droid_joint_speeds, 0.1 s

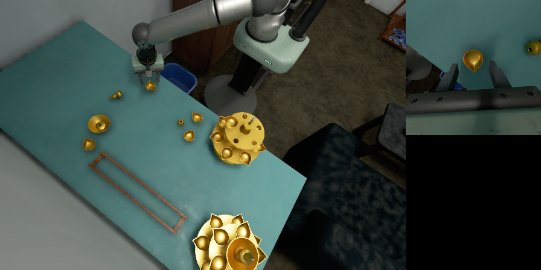R joints -10 59 -52 86 51 60 74, 589 -223 68, 1 0 -100, 78 -63 1, 55. Torso joints 481. Camera 968 187 808, -39 -12 -91, -58 80 15

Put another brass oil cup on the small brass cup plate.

[0.02, 0.04, 0.04, 0.00, 0.03, -0.04, -0.01, 0.50, -0.001]
